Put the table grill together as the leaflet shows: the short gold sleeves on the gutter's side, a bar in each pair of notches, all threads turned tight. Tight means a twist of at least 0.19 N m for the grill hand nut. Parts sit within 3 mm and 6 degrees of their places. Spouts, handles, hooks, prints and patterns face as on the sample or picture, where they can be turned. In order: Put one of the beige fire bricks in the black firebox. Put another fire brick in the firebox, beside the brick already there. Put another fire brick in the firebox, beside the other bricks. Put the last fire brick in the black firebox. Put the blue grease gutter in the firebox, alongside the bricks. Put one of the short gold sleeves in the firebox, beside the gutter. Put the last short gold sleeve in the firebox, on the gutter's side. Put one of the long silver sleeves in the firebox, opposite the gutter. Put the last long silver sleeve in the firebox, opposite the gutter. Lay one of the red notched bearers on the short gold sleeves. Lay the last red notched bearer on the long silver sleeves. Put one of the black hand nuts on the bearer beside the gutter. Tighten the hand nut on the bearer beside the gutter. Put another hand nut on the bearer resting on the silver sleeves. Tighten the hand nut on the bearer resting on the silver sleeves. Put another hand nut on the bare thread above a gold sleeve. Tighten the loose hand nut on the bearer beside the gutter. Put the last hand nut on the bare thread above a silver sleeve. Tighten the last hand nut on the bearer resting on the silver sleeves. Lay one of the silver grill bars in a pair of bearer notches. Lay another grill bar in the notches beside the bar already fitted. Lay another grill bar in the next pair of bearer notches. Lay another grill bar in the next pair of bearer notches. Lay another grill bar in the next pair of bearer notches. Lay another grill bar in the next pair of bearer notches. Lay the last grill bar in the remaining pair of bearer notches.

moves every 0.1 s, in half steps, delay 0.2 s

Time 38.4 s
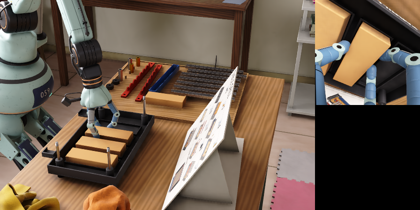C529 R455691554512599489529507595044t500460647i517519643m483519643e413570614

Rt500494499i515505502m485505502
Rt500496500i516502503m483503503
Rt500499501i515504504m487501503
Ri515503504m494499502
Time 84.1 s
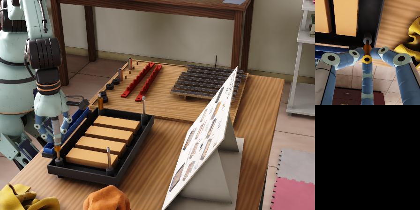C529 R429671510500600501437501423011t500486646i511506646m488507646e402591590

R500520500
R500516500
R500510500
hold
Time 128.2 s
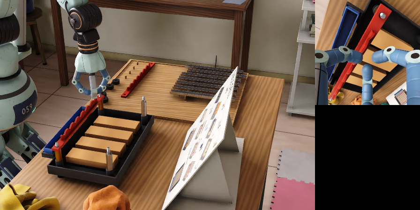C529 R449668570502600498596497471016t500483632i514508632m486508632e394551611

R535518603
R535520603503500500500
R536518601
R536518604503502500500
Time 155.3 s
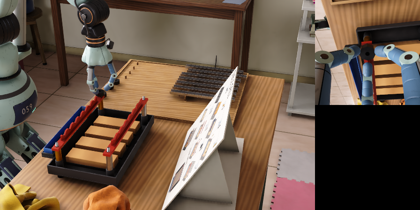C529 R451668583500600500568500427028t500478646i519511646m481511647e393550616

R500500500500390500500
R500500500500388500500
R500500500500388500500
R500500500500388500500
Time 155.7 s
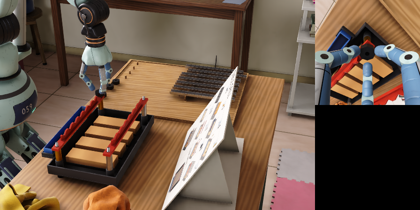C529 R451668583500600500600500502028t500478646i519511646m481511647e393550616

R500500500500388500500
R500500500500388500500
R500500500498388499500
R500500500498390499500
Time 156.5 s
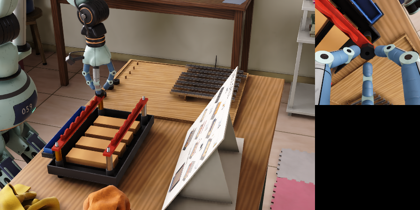C529 R451668583500600500489500599028t500478646i519511646m481511647e393550616

R500500500500434500500
R500500500500476500500
hold
hold
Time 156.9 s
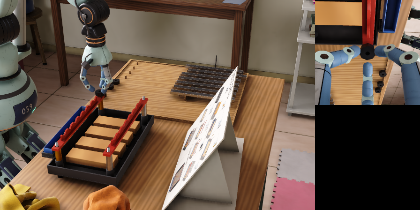C529 R451668583500600500428500569028t500478646i519511646m481511647e393550616

R500506500t500505500i496497500m504497500
R500510500500508500500
R500508500500546500500t500505500i496497500m505497500
R500502500500588500500t500503499i496498498m504497498
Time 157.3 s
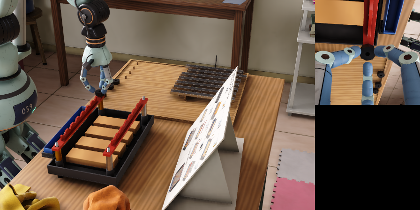C529 R451669583500600500427500568024t500480646i517510647m482510647e394550615

R500502500500608500500t500504497i493497496m507495496
R500504500500614500500t500504498
R500504500500614500500t500504498i493497497m507496497
R498504499500612500500t500505499i492496497m508495497
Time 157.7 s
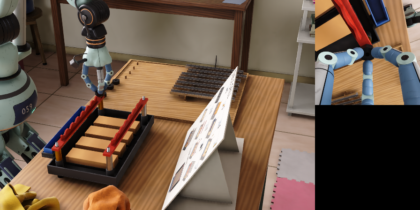C529 R451669583500600500482500598016t500485645i514508645m486509646e394550615

R498504499500612500500t500505498i491496496m509494496
R498504499500614500500t500506498i490495496m510494495
R498504499500612500500t500507497i489494495m511493494
R498504499500614500500i488493494m512492493
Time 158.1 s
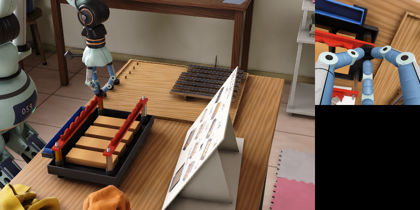C529 R451669583500600500560500580015t500485645i514508645m486509646e394550615

R500504500500614500500t500508496i487493493m513492493
R500504500500612500500t500509496i486492493m514491492
R498504499500612500500t500510495i485492492m516491491
R498504499501614498500t500511494i484491491m517490490
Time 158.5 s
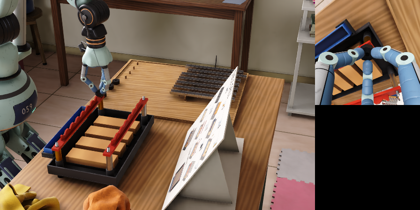C529 R451669583500600499598500519015t500485645i514508646m486508646e394550615

R498504499501614498500t500511495i485491491m516491491
R499504502500612500500t500510495i485492492m515491491
R499504502502612501500i486492492
R499504502502614501500
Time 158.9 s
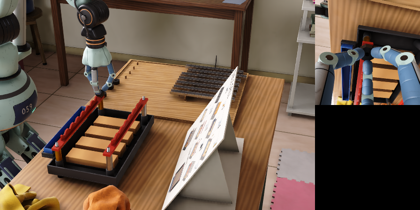C529 R451669583501600500573499432015t500485645i514508646m486509646e394550615

R499504502500614500500t500509495m514491492
R499504502500612500500
R499504502500614500500
R502504501500614500500
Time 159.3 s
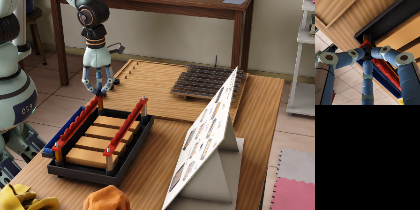C529 R451669583500600500510500400015t500485645i514508646m486509646e394550615

R502504501500614500500
R502504501501614498500t500510495m515491491
R502504501501612498500
R502504501500612500500
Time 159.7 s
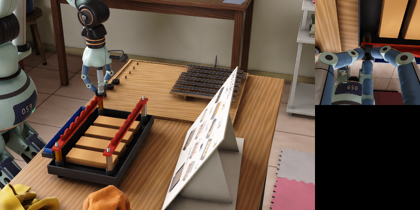C529 R451669583500600499432500427015t500485645i514507646m486508646e394550615

R502504501500612500500
R502504501500606500500
R501504498501566498500
R501504498501524498500
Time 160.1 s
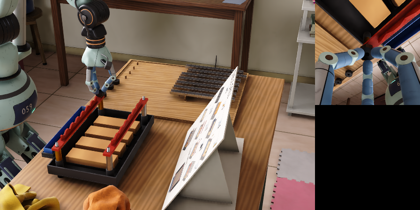C529 R451669583500600500400500501015t500485645i514507646m486508646e394550615

hold
hold
R503500500i485492492
R503496500500494500500t500506497i490495494m511494494
R502494501500454500500t500499500i499500499m502499499
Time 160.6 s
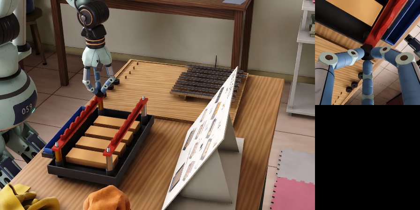C529 R451669583500600500405500530015t500485645i514507646m486508646e394550615

R500494500498412499500t500493501i505503500m496502500
R501496498498392499500t500492502i506503501m494503501
R500500500500388500500m494503501
R500500500500390500500i502501501
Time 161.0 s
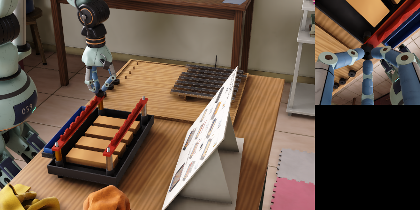C529 R451669583500600500400500507015t500485645i514508645m487508646e393550615

R500500500500388500500
R500500500500390500500
R500500500500388500500
R500500500500388500500
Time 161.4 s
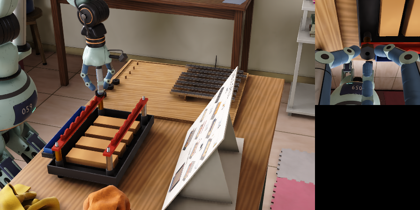C529 R451669583500600500435500424028t500478647i519511647m481511646e393550616

R500500500500388500500
R500500500500390500500
R500500500499388502500
R500500500499388502500
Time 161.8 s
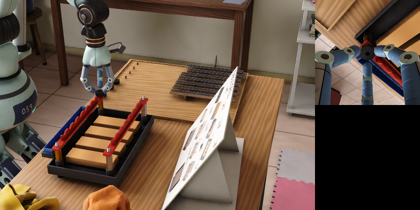C529 R451669583501600500512500401028t500478647i519511647m481511646e393550616

R500500500500390500500
R500500500500390500500
R500500500500388500500
R500500500500390500500
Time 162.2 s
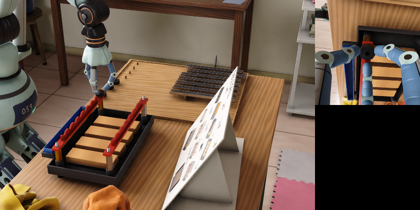C529 R451669583500600500582499442028t500478647i519511647m481511646e393550616

R500500500500388500500
R500500500499388502500
R500500500499388502500
R500500500500388500500
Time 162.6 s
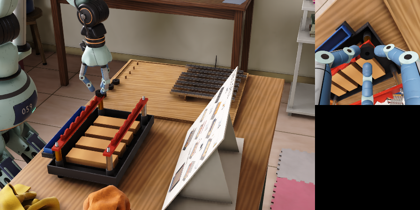C529 R451669583501600500598499522028t500478647i519511647m481511646e393550616

R500500500500388500500
R500500500500388500500
R500500500500388500500
R500502500500390500500
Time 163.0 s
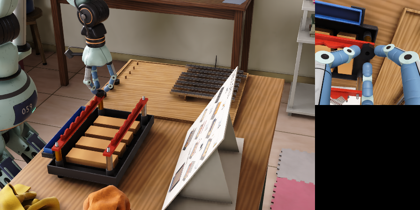C529 R451669583501600500550500587028t500478647i519511647m481511646e393550615

R500500500499388502500
R500500500499388502500
R500500500500396500500
R500500500501434498500
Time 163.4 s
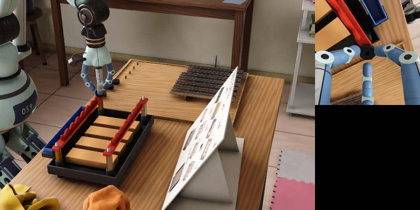C529 R451669583500600500469500595028t500478647i519511647m481511646e394550615

R500500500500476500500
hold
hold
R500506500t500506500i496498500m504498500
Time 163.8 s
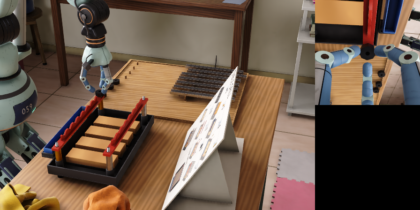C529 R451669583500600500427500568028t500478647i519511647m481511646e394550615

R500510500500508500500
R500506500500546500500i496498500m504498500
R500502500500588500500t500503498i495497498m504498498
R499502502500608500500t500505497i492496496m506496497
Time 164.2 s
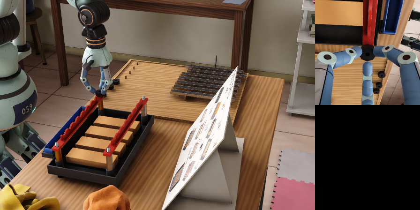C529 R451670583500600500429500570022t500482647i517509647m483510647e394550615

R500504500500610500500t500506497i492496496m507495497
R500504500500612500500t500505499i493497497
R500504500500612500500t500506498i491496496m507495497
R500504500500612500500i490496496m508495496
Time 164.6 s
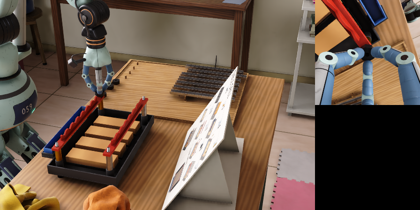C529 R451670583500600500483500598016t500485645i515507646m486509645e394550615

R500504500500614500500t500507497i489495495m509494495
R500504500500614500500t500508496i488494494m510493494
R500504500500612500500t500509496i487494493m511493494
R500504500501614498500i486493493m513492493
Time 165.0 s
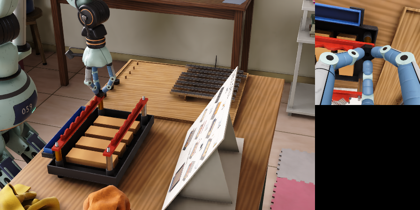C529 R451670583500600500569500572015t500485646i514507646m486509646e394550615

R500504500501614498500
R500504500500612500500i487493493m512493493
R500504500500612500500t500508496i488494493m511493494
R500504500500612500500i489494494
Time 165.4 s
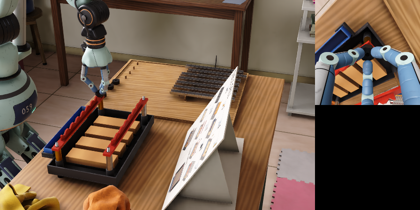C529 R451670583501600500600499498015t500486646i514507646m486509646e394550615

R500504500500614500500t500507497m510494495
R500504500500614500500
R500504500501614498500
R500504500501612498500i490495495
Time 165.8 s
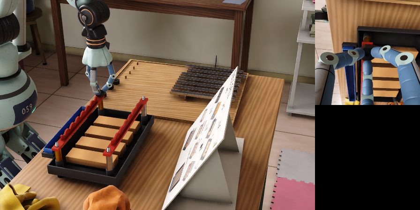C529 R451670583500600500566500425015t500486646i514507646m486509646e394550615

R500504500500612500500
R500504500500612500500m509494495
R500504500500612500500
R500504500500614500500
